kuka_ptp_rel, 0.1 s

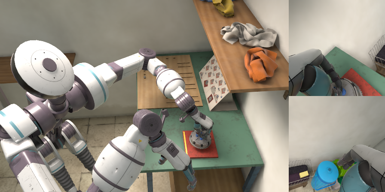R joints 108 14 -58 105 52 -114 70, 686 100 458, 0 1 -100, 100 0 0, 119, tips 21 -14 152, 30 130 154, 6 130 155. L joints -6 73 23 123 43 -69 58, 556 549 129, 0 0 -100, -89 -45 0, 0, tips 18 -46 153, 29 -69 155, 9 -55 87. Torso joints 473. Base. Camera 959 -336 1351, -50 52 -69, 75 66 -4

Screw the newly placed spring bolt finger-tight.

; hold
